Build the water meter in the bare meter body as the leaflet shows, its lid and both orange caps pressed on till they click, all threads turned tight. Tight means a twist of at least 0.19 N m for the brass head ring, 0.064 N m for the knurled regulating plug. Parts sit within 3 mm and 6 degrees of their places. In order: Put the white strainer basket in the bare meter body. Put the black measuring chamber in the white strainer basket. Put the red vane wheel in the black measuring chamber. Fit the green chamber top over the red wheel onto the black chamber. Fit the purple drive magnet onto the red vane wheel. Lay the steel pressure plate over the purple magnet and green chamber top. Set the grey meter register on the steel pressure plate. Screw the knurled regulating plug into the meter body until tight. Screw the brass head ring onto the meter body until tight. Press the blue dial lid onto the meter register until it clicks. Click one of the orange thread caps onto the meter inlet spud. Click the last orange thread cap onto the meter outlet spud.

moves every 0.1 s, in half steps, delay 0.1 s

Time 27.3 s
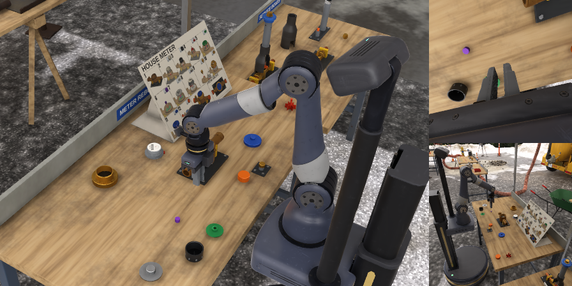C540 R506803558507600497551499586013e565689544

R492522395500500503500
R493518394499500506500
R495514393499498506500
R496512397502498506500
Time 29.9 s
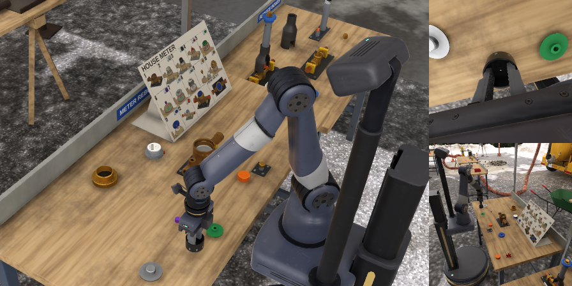C540 R506812515500600501550499587024e558691528

R504460587
R505478604
R508486607
R506490609500500500500
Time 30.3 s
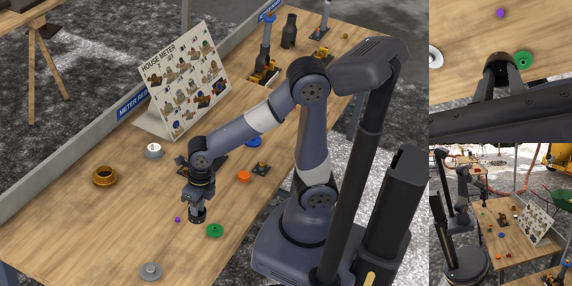C540 R506804534500600500550500587024e568687535

R507490610
R506490609
R506490609
R506490609
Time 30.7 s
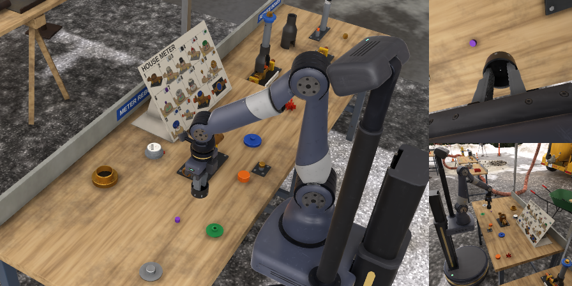C540 R508801557500600499550501587024e570687540

R506490609
R506488611
R506488611
R508490607
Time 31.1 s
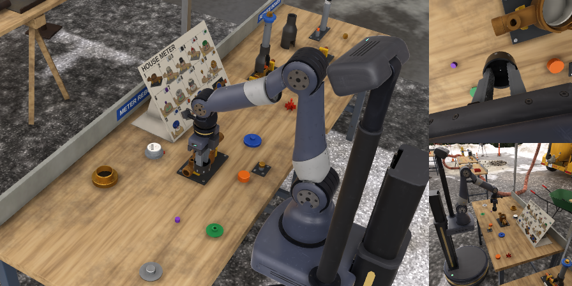C540 R509799581500600499550501587024e568688547

R505490607
R507490606
R506494599
R505510569
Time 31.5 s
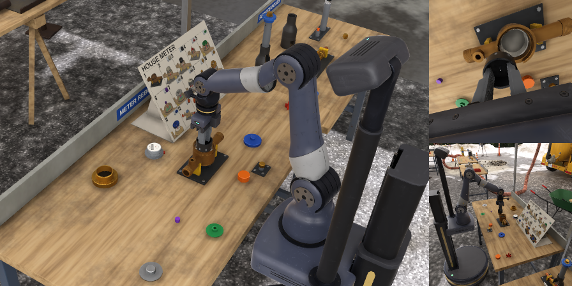C540 R510797604500600499550501587025e564691556

R504526536
R502522512
hold
hold
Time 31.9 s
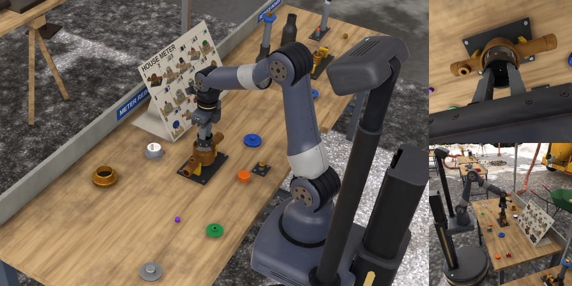C540 R510800611500600499550500587025e561693563

R500498500
R500502500
R502514499502500499500
R502526499
